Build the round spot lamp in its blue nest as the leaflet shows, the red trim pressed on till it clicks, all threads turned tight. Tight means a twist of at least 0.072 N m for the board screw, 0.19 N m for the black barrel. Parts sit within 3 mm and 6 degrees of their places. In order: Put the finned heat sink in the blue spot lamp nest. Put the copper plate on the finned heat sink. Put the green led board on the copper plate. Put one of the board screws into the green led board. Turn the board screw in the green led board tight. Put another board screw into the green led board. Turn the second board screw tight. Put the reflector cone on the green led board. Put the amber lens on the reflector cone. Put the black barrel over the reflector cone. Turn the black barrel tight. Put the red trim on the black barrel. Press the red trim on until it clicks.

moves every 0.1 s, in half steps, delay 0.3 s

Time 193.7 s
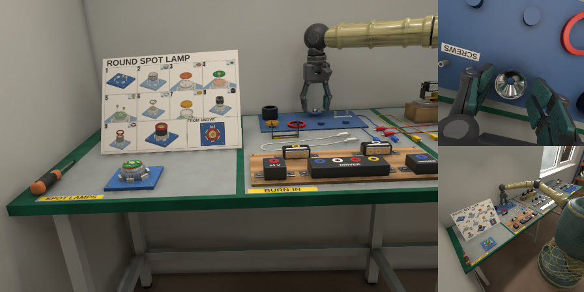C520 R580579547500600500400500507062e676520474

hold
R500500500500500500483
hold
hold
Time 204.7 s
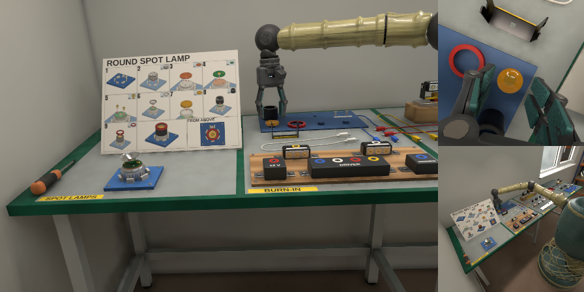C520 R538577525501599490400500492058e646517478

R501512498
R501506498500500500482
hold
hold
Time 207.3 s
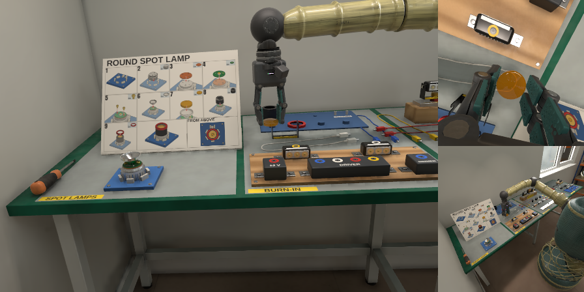C520 R525564470500600497400500497042e643505475

R379500458504504501500
R376500465506504502500
R377500468506504502500
R377500470506504502500
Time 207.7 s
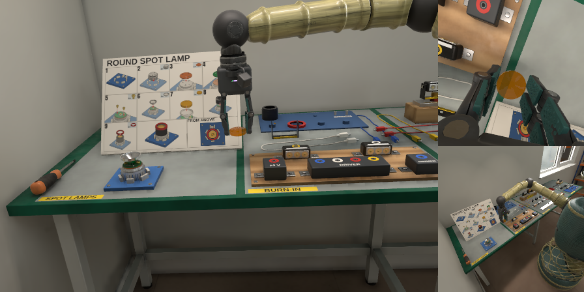C520 R497564456501600500400501501042e617501471

R379500470506504502500
R380500471506504502500
R386500473506504502500
R400504476506504502500
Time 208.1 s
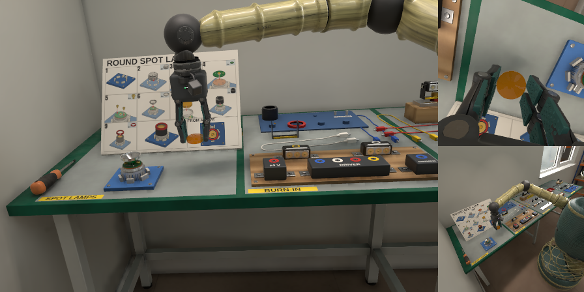C520 R470564449501600503400501504042e590501461

R415506480
R435510486504500501500
R452514492
R474510496
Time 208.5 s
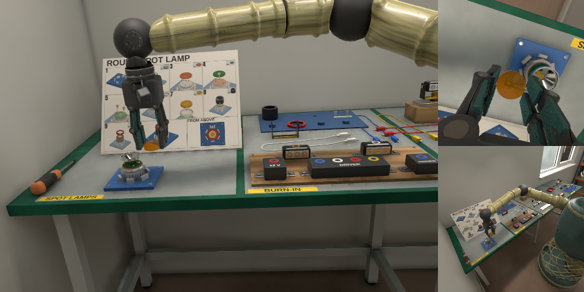C520 R450565444501600506400501507042e568503449

hold
hold
hold
hold
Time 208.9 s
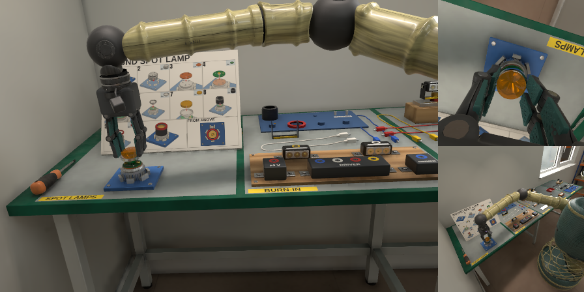C520 R441567442501600507400500507042e562505445

hold
hold
R499500502
hold
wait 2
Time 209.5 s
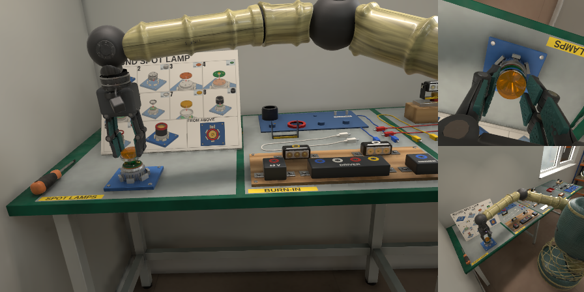C520 R441567442500600507400500507042e562505445

R503500499
R503502499500502500500
R500504500
R500506500
R500508500
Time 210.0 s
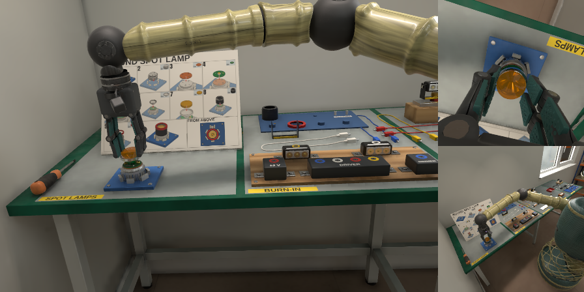C520 R442567442500600507400500507042e562505445

R500506500
R500508500
R500508500500500500514
hold
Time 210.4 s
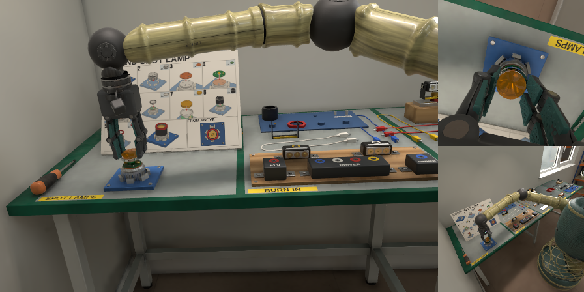C520 R442568442500600507400500508042e562506445

hold
hold
hold
hold
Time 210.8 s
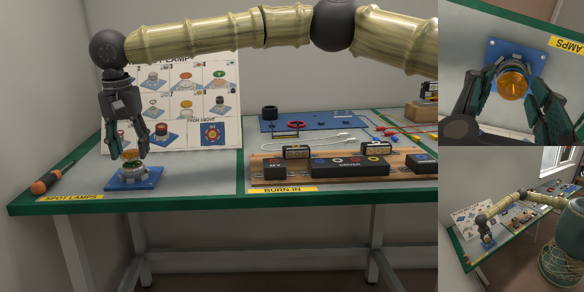C520 R442569442500600507400500508057e562507445

hold
R499496497503500499500
R499494497504498500500
R499494497
R501496498
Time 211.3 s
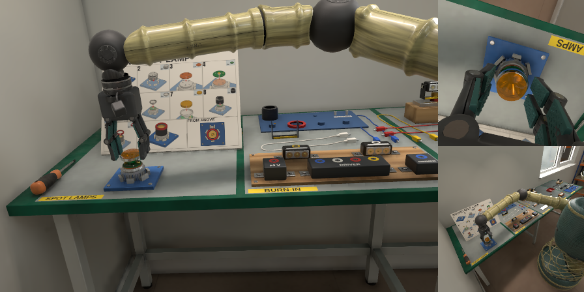C520 R442569442501600508400500508057e562506445

R500498500500500500483
hold
hold
hold
hold
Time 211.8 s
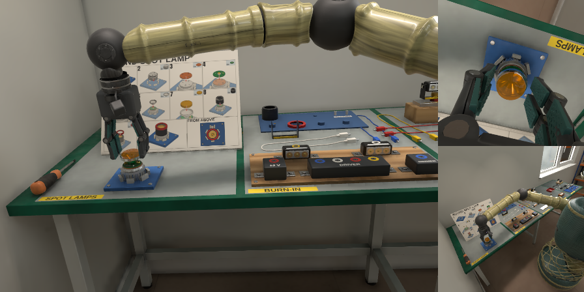C520 R441568442500600509400500507057e562505445

hold
hold
R500496500
R500494500498500499497
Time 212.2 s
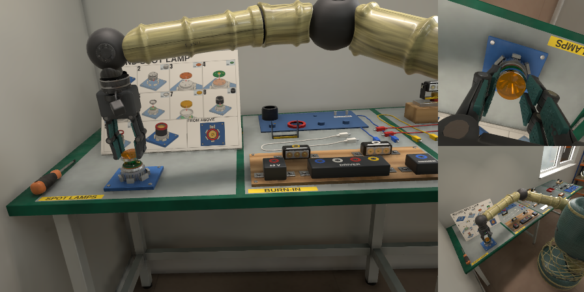C520 R441568442500600509400500507042e562505445

R501494498489500500500
R501496498482500502500
R501498503487500501500
hold
hold
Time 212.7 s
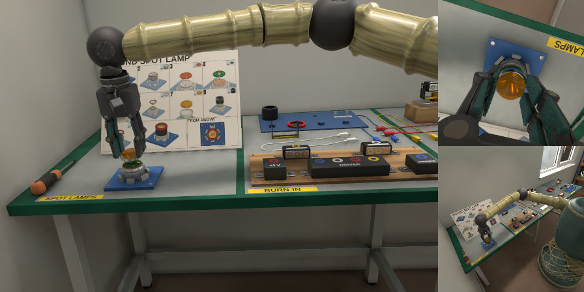C520 R441567441500600504400500507042e562507446

hold
R500500500
hold
R499502497500502500500
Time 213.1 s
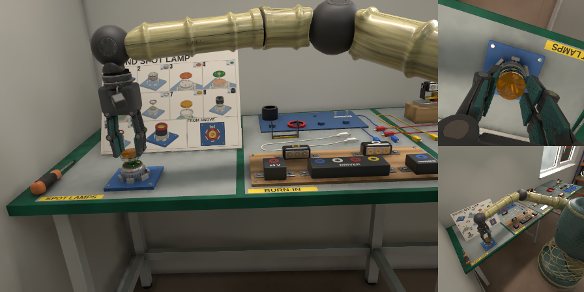C520 R441567442500600500400500507042e562508446

R500504500
R500506500
R500504500
R501504498
R500502500502500501514
